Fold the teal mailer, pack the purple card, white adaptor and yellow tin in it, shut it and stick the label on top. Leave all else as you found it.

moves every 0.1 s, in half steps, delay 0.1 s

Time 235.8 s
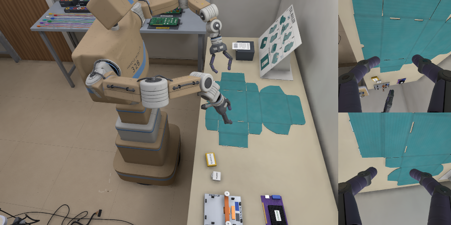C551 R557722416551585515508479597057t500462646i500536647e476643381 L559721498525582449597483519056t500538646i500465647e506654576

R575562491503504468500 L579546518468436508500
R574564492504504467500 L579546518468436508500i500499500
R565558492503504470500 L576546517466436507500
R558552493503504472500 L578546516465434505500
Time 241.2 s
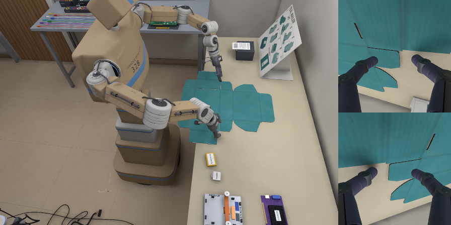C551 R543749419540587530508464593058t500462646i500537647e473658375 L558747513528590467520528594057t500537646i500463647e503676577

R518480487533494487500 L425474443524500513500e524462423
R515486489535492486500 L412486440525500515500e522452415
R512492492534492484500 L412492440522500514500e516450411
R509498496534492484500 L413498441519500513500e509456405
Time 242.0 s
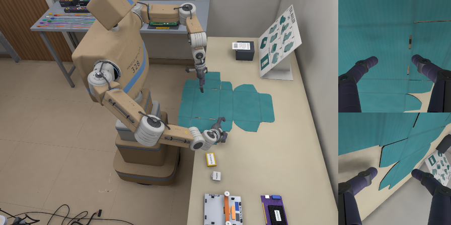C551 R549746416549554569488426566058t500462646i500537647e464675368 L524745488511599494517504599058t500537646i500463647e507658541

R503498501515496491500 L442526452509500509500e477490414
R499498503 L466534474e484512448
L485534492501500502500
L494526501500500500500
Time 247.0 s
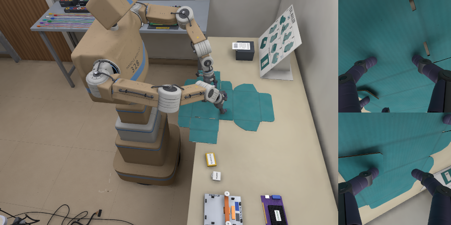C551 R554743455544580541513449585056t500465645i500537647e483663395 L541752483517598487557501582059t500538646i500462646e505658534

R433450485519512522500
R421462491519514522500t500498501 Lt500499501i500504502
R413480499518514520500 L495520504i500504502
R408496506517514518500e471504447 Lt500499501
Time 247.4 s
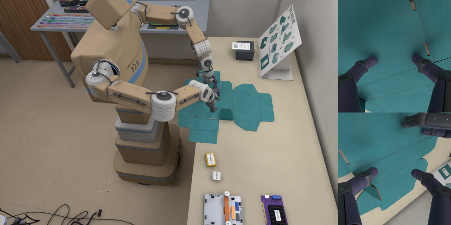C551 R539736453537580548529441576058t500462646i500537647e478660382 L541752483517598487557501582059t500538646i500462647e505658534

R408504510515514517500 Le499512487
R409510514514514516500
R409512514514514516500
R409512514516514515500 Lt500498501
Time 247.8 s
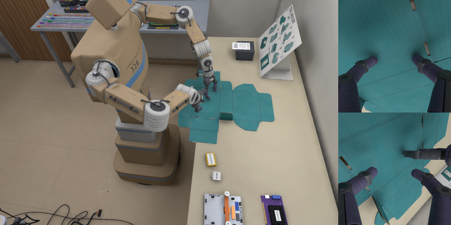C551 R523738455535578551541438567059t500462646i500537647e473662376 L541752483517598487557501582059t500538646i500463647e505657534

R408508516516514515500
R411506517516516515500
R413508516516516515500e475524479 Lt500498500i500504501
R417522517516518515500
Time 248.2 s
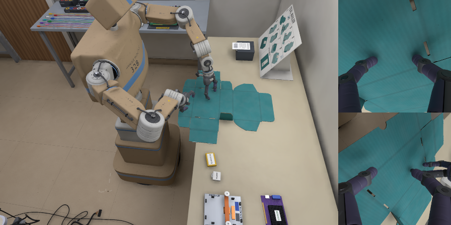C551 R504740458533576556554436555059t500462646i500537647e467668369 L541752483517598487557501582059t500538647i500463647e505657534

R426538517516520515500
R456562514512522512500
R489574510508520507500
R527558501502516504500
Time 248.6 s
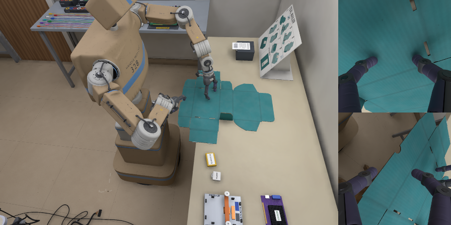C551 R493752461535573558568437538059t500462646i500537647e461681367 L541752483517598487557501582059t500538646i500463647e505657534

R548526495496512500500e516506519 Lt500497500
R544490495493508499500
R525466497494504501500 Li500504501
R517450499491502500500
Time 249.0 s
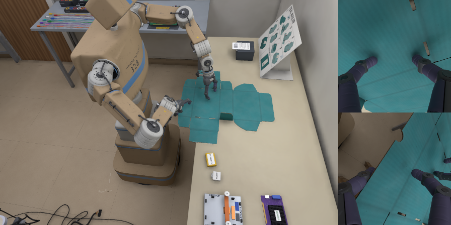C551 R500754460538575554570439536060t500460646i500537647e463681370 L541752483517598487557501582059t500538646i500462647e505657534

R522442499487500500500t500503499
R529440500481496502500t500504499
R532446498476492505500t500505499 Lt500497500
R539452497474490506500t500505500
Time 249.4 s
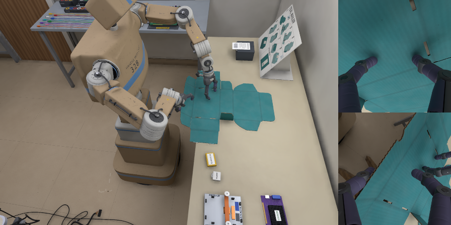C551 R504744459537580547571443542061t500460646i500537647e470672373 L541752483517598487556501583059t500538646i500463647e505657534

R545458497474488506500t500505500e542426551
R552468493475488507500
R556482492477490507500t500506499
R555494490480490505500 Li500505500
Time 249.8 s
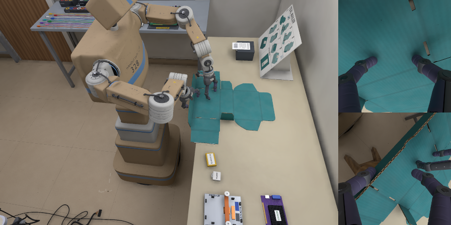C551 R514738458529589535569456557061t500460646i500537647e479657385 L541752483518598487556501583058t500537646i500462647e505658534

R551504487484490503500t500507499
R541510483486490502500
R531510486489492501500
R517506490493496499500 Li500506501
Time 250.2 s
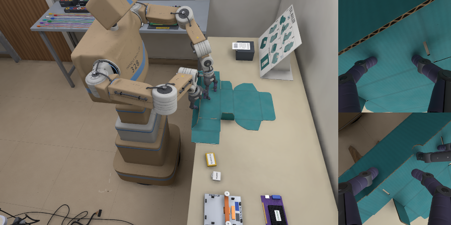C551 R522740455524593528566463565056t500465646i500537647e482656391 L541752483518598487556501583058t500537646i500462646e505658534

hold
Rt500501500
hold
R499500498499498498500t500500501
R488498488502494495500t500499501
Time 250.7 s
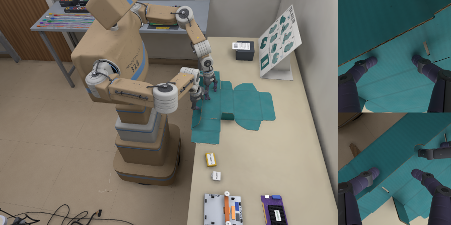C551 R523740454525593527566463566055t500466645i500537647e482656391 L541752483518598487556501583058t500537646i500462646e505658534

R471498476505492491500t500498501
R454496462508488485500t500497500 Lt500498501i500507501
R444498456509486482500t500497500e449510409
R441506450511484482500t500497500e436516406
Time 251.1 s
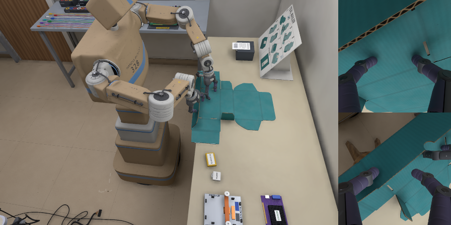C551 R517739449530590532559456568056t500464646i500537647e478657382 L541752483518598487556501583058t500537646i500462647e505658534

R448514449509484481500e431526413
R461518450504482480500t500498500 Lt500498500
R480516457500480480500
R512500479494474483500
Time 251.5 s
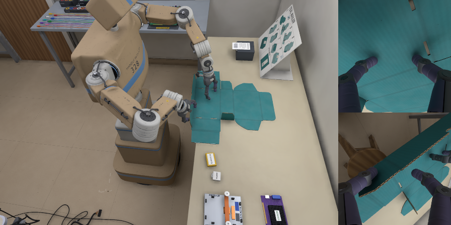C551 R508743438538583541542445573059t500462646i500537647e462662363 L541752483518598487556501583058t500538646i500463647e505658534

R538488502490470487500
R551480525488468488500
R545482539488466488500
R532484554490470487500t500501500
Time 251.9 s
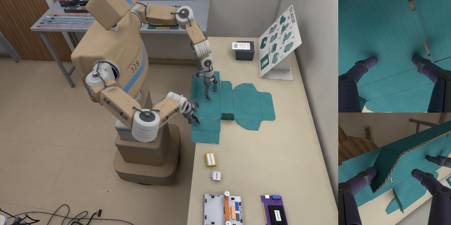C551 R516740441536583543520449583060t500461646i500537647e466660367 L541752483518598487556501583058t500538646i500463647e505658534

R517486565490474489500
R502492570492478493500t500502500e541492554
R489498567493484494500t500503500e535490547
R482502557496488497500e527498543
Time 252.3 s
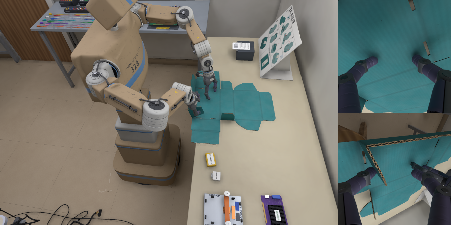C551 R518739452534584543504453588060t500460646i500537647e473659375 L541752483517598487556501583058t500538646i500463647e505657534

R481504540498492501500t500503500e516506525
R503492505501496502500e502498504 Lt500497500
R516486473500496504500
R516472440496496500500
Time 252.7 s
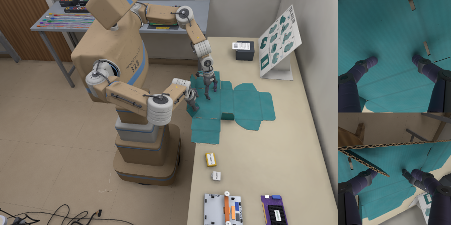C551 R518738456531584544500454589058t500463646i500537647e476657379 L541752483518598487556501583058t500538646i500463647e505657534

R503466421489494492500
R478468415483494483500t500499500
R459478418482496480500t500496500i500503500
R451490419481500482500
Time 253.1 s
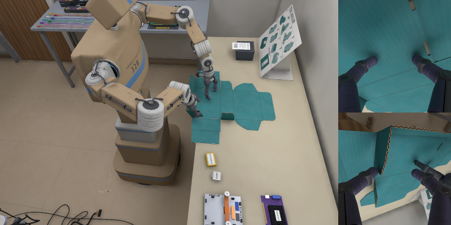C551 R516733441536585539493461592058t500463646i500537647e469653370 L541752483517598487556501583058t500538646i500463647e505657534

R450500422483502488500t500495500i500505500e446492450 Li500506500
R453508423483504492500t500496500i500504500e447496457
R453516423483506492500t500496500i500505500e442510456 Lt500497501
R455526424484508490500e437520459
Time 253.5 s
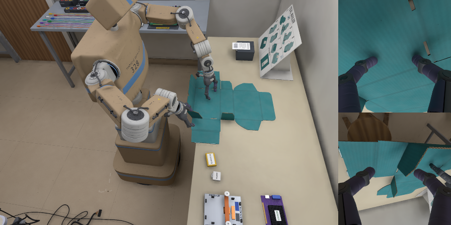C551 R505734422545585526493474596069t500457646i500542647e454653357 L541752483518598487556501583058t500538646i500463646e505658534

R459538426485510487500i500502500
R465554430484510485500
R473564438486512484500
R481572449488512484500 Li500506501
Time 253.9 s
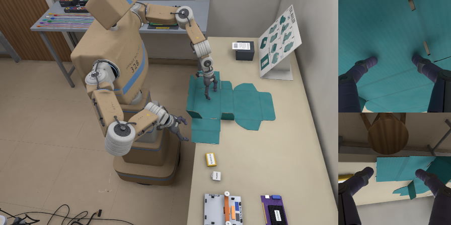C551 R499743409553583516496483599072t500456646i500544647e444658351 L541752483518598488556500583058t500538646i500463646e505657534

R486576460490514483500
R493576477492514482500 Lt500497500
R504570489496512482500
R523548498500508487500
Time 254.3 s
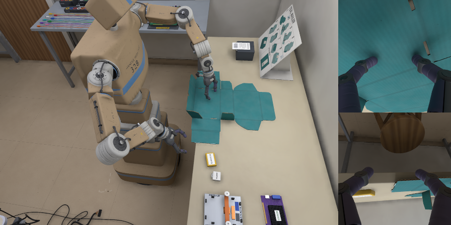C551 R497759401563578505504490599072t500456646i500544647e435672349 L541752483518598487556500583058t500538646i500463646e505657534

R540526501502506490500e530526517
R548508504504506494500
R543498502
R526474499504502498500
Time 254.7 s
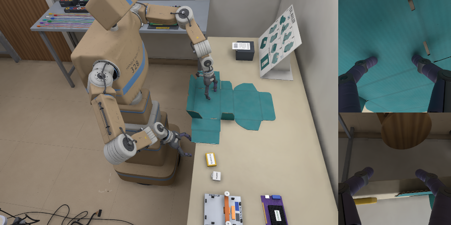C551 R506764400567574503508488599072t500456646i500544647e440679353 L541752483518598487556501583058t500537646i500463646e505658534

R509452496504500500500
R504436498508498503500
R504430503511496506500
R506426513514494507500 Li500507501
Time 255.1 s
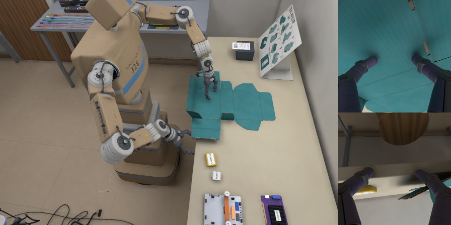C551 R507755400566574507508484598072t500455646i500544647e438674351 L541752483518598487556501583058t500537646i500463646e505658534

R507428523514494507500
R506434532514494507500e508460498
R509436538517494508500e513460500
R511440548518492511500e524462504
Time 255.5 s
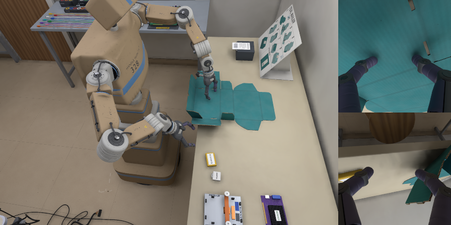C551 R508740405562576518504474596072t500455646i500543647e437663349 L541752483518598487556501583058t500537646i500463647e505658534

R512448554520492515500e533466509
R515456559520492519500i500502500
R518462562518492520500
R520466570512492521500
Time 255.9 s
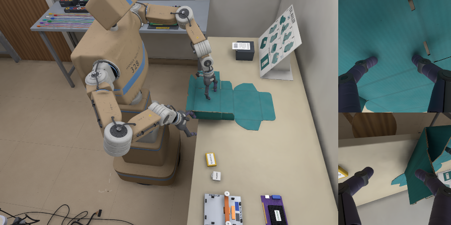C551 R511732415553579531503462593071t500455646i500543647e442658350 L541752483518598487556501583058t500538646i500463647e505658534

R518474571503494521500i500502499
R516482572495498518500
R513486571488500512500i500502499
R506492559486502507500
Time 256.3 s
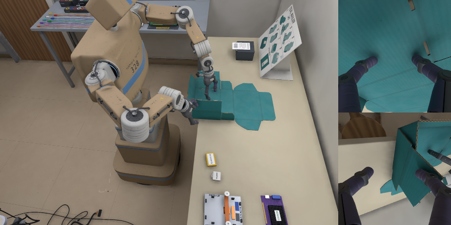C551 R514728429542585533505461592072t500455646i500544646e458652359 L541752483518598487556501583058t500537646i500463647e505658534

R504494547486502502500e555472560 Li500507500
R501496526491502500500 Lt500498500
R501496511i500503501
Ri500504501
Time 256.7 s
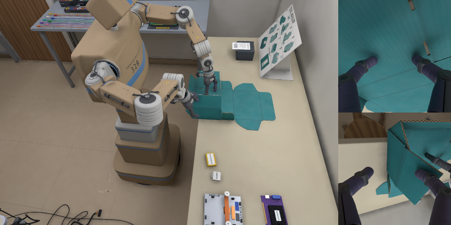C551 R515727436541588526507469595071t500455646i500543646e469647371 L541752483518598487556501583058t500538646i500463646e505658534

hold
R498498501
R495500480506498499500 Lt500497500
R491502453514498496500 Li500506501
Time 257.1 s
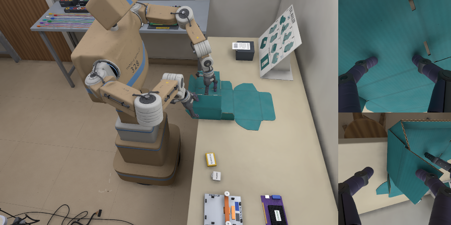C551 R515727436541588526507469595073t500455646i500544647e469647371 L541752483518598487556501583058t500538646i500463646e505658534

R488510426516500488500 Lt500497500
R480514419512500483500
R466506445499500489500t500505500i500492500
R450492483487498500500t500512499i500482498
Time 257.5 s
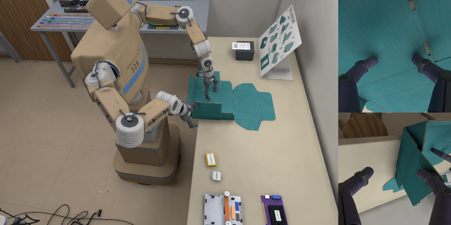C551 R511730421547581534503460592073t500456646i500545647e449655354 L541752483518598487556501583058t500538646i500463646e505658534

R443480524479496512500t500521497i500470495e540452530 L492512506501492502500
R445474548474494519500t500524495i500467492 L493506503500480504500
R468476568472498524500t500494501i500509502 L491496500499470507500t500497501
R492480583472502526500t500489502i500516503 L489484496497464508500
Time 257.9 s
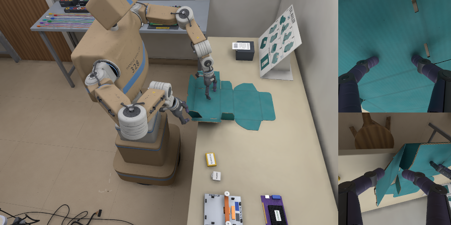C551 R501726426539589524503473596021t500478643i500516642e457647359 L541752483517598488549502587054t500536646i500466647e505658534

R514488595474506525500t500484503i500522504 L490474493495460509500i500499500
R526496598480506523500t500497501i500506501 L495468498493458508500t500501500i500496500
R534508597484504518500t500498500i500504500 L500466509490462507500t500502500i500495500
R538520590490504516500i500501500e543510621 L508466523484466503500t500501499i500497499
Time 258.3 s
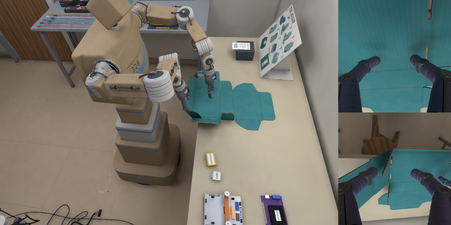C551 R505725444524597508510490599056t500463646i500536647e477637388 L540748482514598488523508597052t500535647i500467647e505657533

R538538582492504515500 L524466546475478498500
R537554569493502514500 L534468568468490493500t500499500i500501500e516492638
R529572553494502516500 L539474579464502488500t500499500i500501500
R520584539495502513500 L540478581463510486500
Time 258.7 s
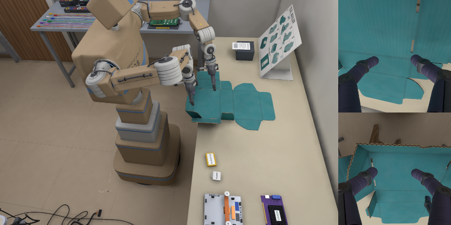C551 R513737461510599501513498599058t500462646i500537647e486644416 L547741494520593470512529595054t500535646i500465647e509655560

R511578519497502508500 L538486573465514486500t500496499i500506499
R504566505 L538492566465512486500t500499500i500501500
R500548496 L537498560463510486500t500496499i500506499
R497532495 L536502554462508489500t500500501i500500501
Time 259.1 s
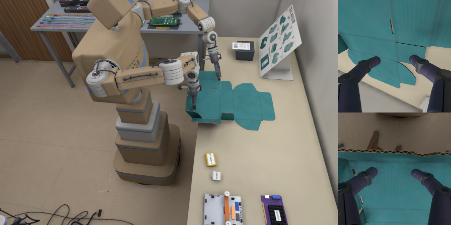C551 R515750464506600499514500599058t500462646i500537647e487653423 L555739506524582449522547585049t500533646i500468646e505659579

R496518497 L535506546460506490500
R497510499 L534510539461504492500t500500501
L533516533461504492500
R498502496 L530522526464504493500
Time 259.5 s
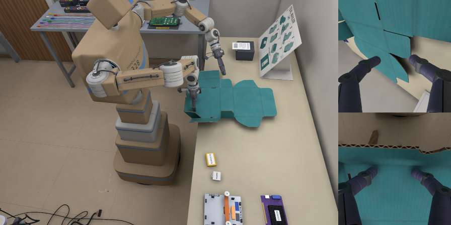C551 R515754464507600499514500599057t500462646i500536646e487657423 L562740514526564427529567569048t500533646i500468647e499669591

Ri500502501 L518532511469504495500
L507534497479502497500
L498522492488500499500
hold
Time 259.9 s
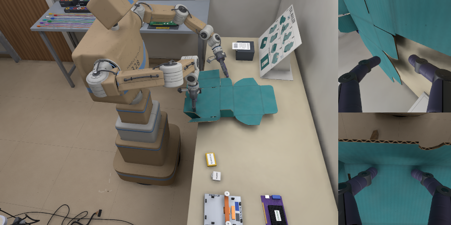C551 R515754464507600499514500599057t500462646i500536646e487657423 L566746516526548416533578554047t500532646i500468647e497681588

Ri500502501
L496498497500500500500
Ri500503501
hold
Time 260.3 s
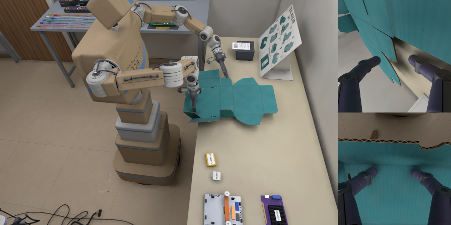C551 R515754464507600500514500599057t500462646i500536647e487657423 L566747516526547416532578553047t500532646i500468647e497683587

Rt500500501
hold
Ri500504500
L496494497
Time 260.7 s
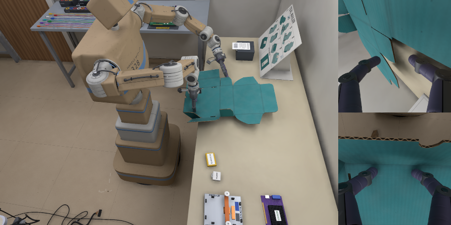C551 R515754464507600499514500599058t500463647i500537647e487657423 L566747516526547416532578553047t500532646i500468647e497683587

hold
hold
R496500497500500500500i500501500
Rt500500499
Ri500500501 L496498491
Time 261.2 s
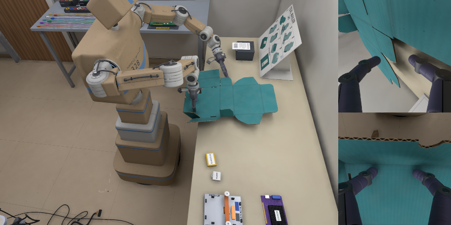C551 R515754464507600499514500599060t500463647i500539647e487657424 L566747516526547416532578553047t500532646i500468647e497682587

L494498478
Ri500499500 L491496462
Ri500499500 L490494450
R496496497 L490496450
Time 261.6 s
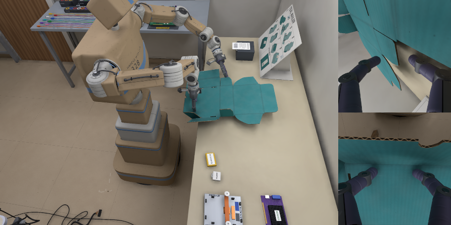C551 R515754464507600499514500599059t500463646i500538647e487657423 L566747512526547416532578553047t500532646i500468647e498683586

R496490495 L492496460502498499500
R499480494 L493496470
R510470493498500496500i500499500
R532466492499500487500i500499500e497474504 L495496494
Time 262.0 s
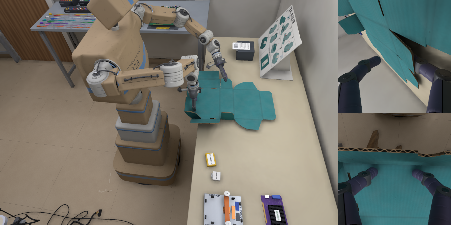C551 R515752464507600499514500599059t500463646i500538647e487656423 L565747504527548416532578554048t500533646i500468647e499683583

R555468490496500478500 Le505496491
R570476489495500471500 Lt500500499
R577484490496500469500
R574498492496500469500
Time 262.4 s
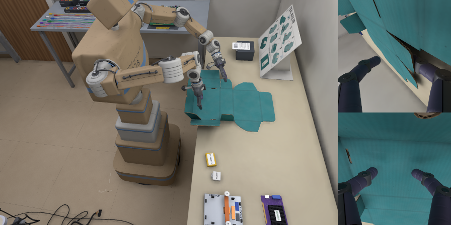C551 R525746462519598497514500599058t500463646i500537647e486651424 L564746503527547416532578554048t500532646i500468647e499683583

R570506494496500467500
R564514495496500469500e501540511
R549520497497498475500e500546504
R531526496499500483500e499544507 L497496499
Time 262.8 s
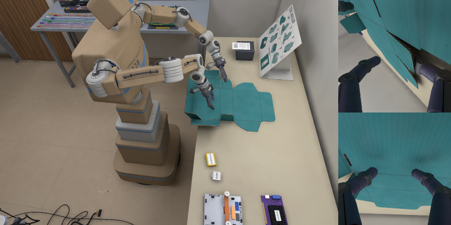C551 R542748461541591494514500599058t500463646i500537647e486658426 L564747503527547416532578554048t500533646i500468647e499683583

R513528499e497538504
R499526498 L497494499503500501500t500498500i500505499
R496520497 L496494497504498500500t500494499i500511497
R496518495 L497490495509498500500t500488498i500518495
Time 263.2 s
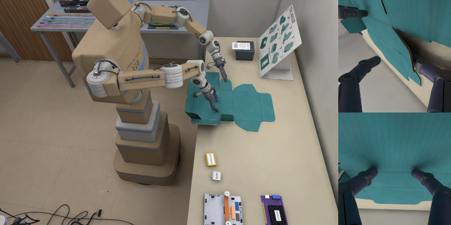C551 R546753461547588494514500599058t500463645i500537646e486662427 L564746503526548417532577555046t500533646i500470647e499682583

Rt500500501 L497492495512498501500t500481495i500525491
Ri500501501 L497490495513498500500t500485496i500518494
Ri500501502 L497488495513496500500t500502502i500490504
L497488495513496500500t500506504i500485507
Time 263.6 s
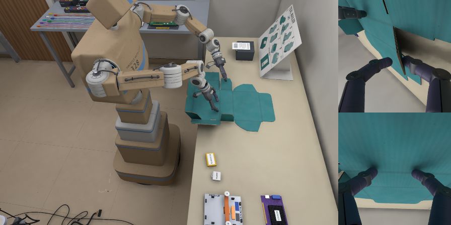C551 R546753461547588493514500599058t500463645i500537645e486663427 L564745503528555421531573561008t500517642i500493639e500678583

L497488495514498502500t500507504
Rt500499501 L497490493516498501500t500499500i500501501
L498490492516496501500t500492498i500512497
Ri500501502 L498488490521496501500t500486495i500520493
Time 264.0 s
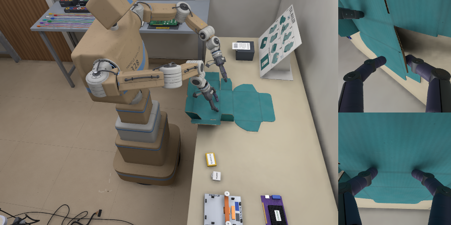C551 R546753461547588494514500599058t500463646i500537646e486663427 L564744502529561427529567568031t500526647i500478646e502675583

L497488488528494503500t500481492i500526488
L497486484533492504500t500487495i500516493
Rt500499501 L499488483536492505500t500491496i500510495
Rt500499502 L498488481537492505500i500508497
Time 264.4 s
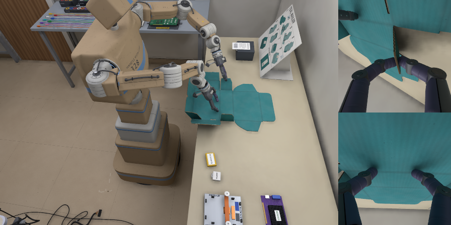C551 R546753461547588494514500599058t500463646i500537646e486663427 L563743501531574440525555580000t500513642i500498639e505668578

Ri500501503 L499492483538492502500t500490496i500511495
L499492483538492502500
L498494481538492500500t500485495i500515493
L498494481539492499500t500485494
